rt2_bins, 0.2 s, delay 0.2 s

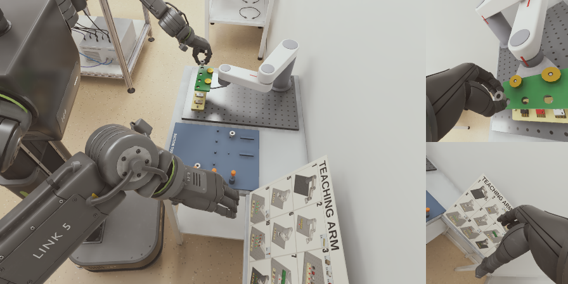R 443 -299 355, 0 0 -100, 100 0 0, 81, tips 13 -10 103, 18 89 104, 3 90 105, -11 90 102, -24 88 86. L 458 355 134, 1 -1 -100, -94 -35 0, 12, tips 12 -28 104, 19 -53 105, 6 -53 104, -9 -36 47, -18 -35 43. Base. Camera 439 -487 807, 5 57 -82, 100 -5 2

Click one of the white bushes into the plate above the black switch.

0 128 128 128 128 128 128 0 128 128 128 128 128 128 128 128 128 128 128 128 128 128 128 128 128 128 128 128 128 255 128 128 128 128 128 128 128 128 128 128 128 128 128 128 128 128 128 128
